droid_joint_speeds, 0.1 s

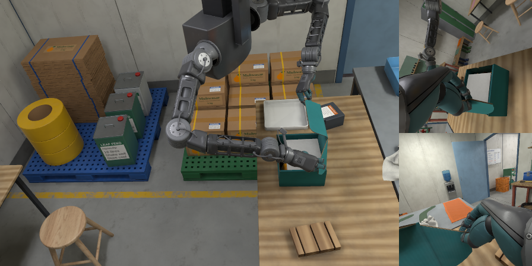R joints 35 65 -53 102 58 -17 63, 603 -255 1115, 25 68 -69, 97 -20 15, 0, tips 14 43 123, 23 55 125, 6 58 124, -10 42 56. L joints 83 56 -106 129 63 -30 -25, 416 57 1111, 45 -10 -89, 16 99 -3, 0, tips 15 -39 124, 23 -51 124, 6 -57 125, -10 -42 56. Torso joints 542. Base. Camera 903 -1165 2227, -51 50 -69, 79 60 -15

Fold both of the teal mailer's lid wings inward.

[-1.00, -0.01, 0.85, 0.56, -1.38, -0.39, 1.44, 1.00, 0.000, 0.000, 0.000, 0.000, 0.000, 0.000, 0.000, 0.000, 0.000, 0.000, 0.000, 0.000, -0.73, -0.14, 0.48, 0.14, -1.32, -0.19, 1.42, 1.00, 0.000, 0.000, 0.000, 0.000, 0.000, 0.000, 0.000, 0.000, 0.000, 0.000, -0.010, 0.001, -0.003, 0.000, 0.000, 0.00]
